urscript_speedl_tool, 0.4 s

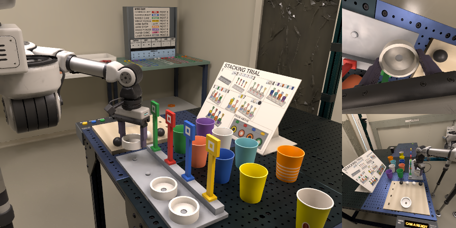R -125 412 857, 0 100 0, -87 0 50, 75. Base. Camera 492, 0 35 94, 100 -1 0

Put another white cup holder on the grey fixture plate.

speedl(in_tool([0.109, -0.181, 0.046, 0.00, 0.01, 0.02]), a=5)
rq_move(94)
set_base([0.000, 0.000, 0.000])
